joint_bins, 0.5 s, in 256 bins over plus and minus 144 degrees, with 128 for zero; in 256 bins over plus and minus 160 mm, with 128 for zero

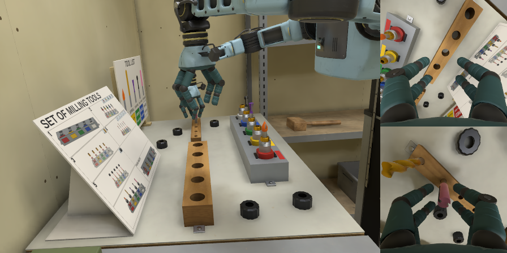R joints 77 51 -90 72 86 -78 -114, 546 -350 69, -1 0 -100, -71 70 1, 32, tips 19 -24 131, 19 24 131, -19 24 131, -19 -24 131. L joints 98 41 -91 96 96 -93 -94, 494 159 236, 1 0 -100, 86 51 0, 46, tips 19 30 131, 19 -31 131, -19 -31 131, -19 31 131. Torso joints 716. Base. Camera 474 827 376, 7 -95 -29, -100 -5 -9

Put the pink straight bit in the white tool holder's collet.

127 128 128 127 128 129 128 73 128 128 128 128 128 128 128 128 128 128 128 128 128 128 128 128 128 128 128 105 128 128 128 128 128 128 128 128 128 128 128 128 128 128 128 128
